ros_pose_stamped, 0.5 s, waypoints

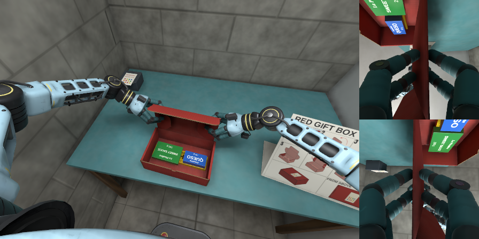R 507 -17 994, 7 82 -57, -100 5 -5, 6, tips 19 -14 129, 19 7 130, -19 11 127, -19 -15 129. L 514 186 995, -1 -82 -57, 100 -4 5, 7, tips 19 17 130, 19 -6 130, -19 -12 127, -19 18 130. Base. Head 13 52. Camera 128 17 1512, 60 14 -79, 22 -97 0
right_pose: {position: {x: 0.5066, y: -0.0171, z: 0.9943}, orientation: {x: -0.620, y: 0.633, z: 0.304, w: 0.349}}
right_gripper: {position: 0.0055}
right_thumb: {thumb_x: 0.0189, thumb_y: -0.0144, thumb_z: 0.1295}
right_index: {index_x: 0.0186, index_y: 0.0073, index_z: 0.1302}
right_middle: {middle_x: -0.0186, middle_y: 0.0105, middle_z: 0.1267}
right_ring: {ring_x: -0.0186, ring_y: -0.0149, ring_z: 0.1294}
left_pose: {position: {x: 0.5142, y: 0.1863, z: 0.9947}, orientation: {x: 0.649, y: 0.605, z: -0.317, w: 0.336}}
left_gripper: {position: 0.0071}
left_thumb: {thumb_x: 0.0186, thumb_y: 0.0173, thumb_z: 0.1296}
left_index: {index_x: 0.0186, index_y: -0.0060, index_z: 0.1301}
left_middle: {middle_x: -0.0186, middle_y: -0.0117, middle_z: 0.1271}
left_ring: {ring_x: -0.0186, ring_y: 0.0175, ring_z: 0.1299}
base: {forward: 0.0000, left: 0.0000, turn_left: 0.000}
head: {pan: 0.226, tilt: 0.906}

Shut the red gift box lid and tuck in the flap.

right_pose: {position: {x: 0.5012, y: -0.0204, z: 0.9943}, orientation: {x: -0.624, y: 0.630, z: 0.305, w: 0.349}}
right_gripper: {position: 0.0501}
right_thumb: {thumb_x: 0.0189, thumb_y: -0.0328, thumb_z: 0.1315}
right_index: {index_x: 0.0186, index_y: 0.0325, index_z: 0.1310}
right_middle: {middle_x: -0.0186, middle_y: 0.0468, middle_z: 0.1305}
right_ring: {ring_x: -0.0186, ring_y: -0.0350, ring_z: 0.1315}
left_pose: {position: {x: 0.5094, y: 0.1893, z: 0.9947}, orientation: {x: 0.644, y: 0.610, z: -0.316, w: 0.338}}
left_gripper: {position: 0.0509}
left_thumb: {thumb_x: 0.0186, thumb_y: 0.0321, thumb_z: 0.1304}
left_index: {index_x: 0.0186, index_y: -0.0330, index_z: 0.1306}
left_middle: {middle_x: -0.0186, middle_y: -0.0435, middle_z: 0.1307}
left_ring: {ring_x: -0.0186, ring_y: 0.0366, ring_z: 0.1307}
base: {forward: -0.0002, left: 0.0000, turn_left: -0.001}
